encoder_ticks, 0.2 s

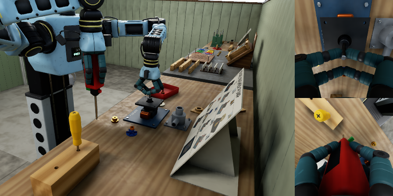R joints 130 70 -107 120 -66 101 95, 379 -270 1122, -1 3 -100, -71 71 3, 17, tips 19 -16 129, 19 17 130, -19 18 130, -19 -17 130. L joints 96 27 -99 104 -85 83 76, 421 47 962, -3 0 -100, 100 0 -3, 3, tips 19 9 109, 19 -10 110, -19 -6 108, -19 6 108. Torso joints 710. Base. Camera 762 -772 1326, -36 85 -39, 91 41 5
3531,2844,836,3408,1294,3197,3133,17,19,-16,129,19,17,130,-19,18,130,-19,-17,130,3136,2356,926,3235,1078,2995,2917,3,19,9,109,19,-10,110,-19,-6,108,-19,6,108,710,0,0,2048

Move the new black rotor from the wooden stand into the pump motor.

3532,2843,837,3407,1295,3198,3133,2,18,13,112,21,-25,99,-19,-25,99,-19,25,98,3130,2350,919,3229,1071,2993,2918,0,19,5,107,19,-3,106,-19,-4,106,-19,3,106,711,0,0,2048
